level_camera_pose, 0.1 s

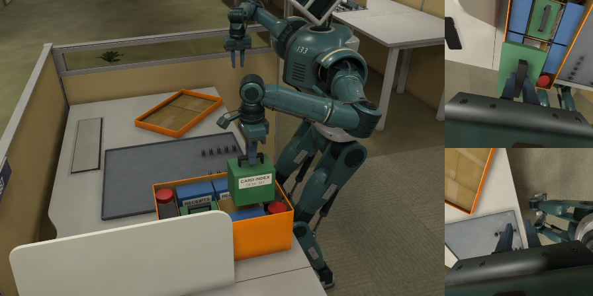R 41 630 1682, -1 100 0, 97 1 22, 26. L 54 627 940, -2 100 -2, -23 1 97, 16. Base. Camera 949, -2 53 85, 100 4 0
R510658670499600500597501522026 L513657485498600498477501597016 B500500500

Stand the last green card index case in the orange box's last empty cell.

R510658671 L513657486498600498477501597010
